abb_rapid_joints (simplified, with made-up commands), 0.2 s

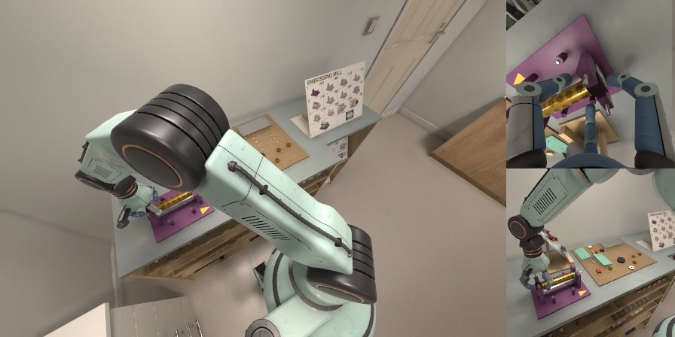R joints -43 41 86 -6 49 14, 416 396 93, 2 1 -100, 84 55 2, 60, tips 0 -40 146, 31 18 147, -34 19 146. Torso joints 309. Base. Camera 33 176 691, 50 -27 -82, -47 -88 0
MoveAbsJ [-43.5,40.5,85.8,-5.6,48.6,13.7], v10, fine, tool0;
g_MoveTo 60.2;
Set_thumb [0.0,-39.8,146.4];
Set_index [31.1,17.6,146.7];
Set_middle [-33.6,19.3,146.3];
Set_torso [309.2];
Set_base [0.0,0.0,0.0];

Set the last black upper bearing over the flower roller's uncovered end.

MoveAbsJ [-43.5,40.0,85.7,-5.6,49.3,13.6], v30, fine, tool0;
g_MoveTo 60.1;
Set_thumb [0.0,-39.5,146.4];
Set_index [31.1,17.7,147.1];
Set_middle [-33.8,19.2,146.2];
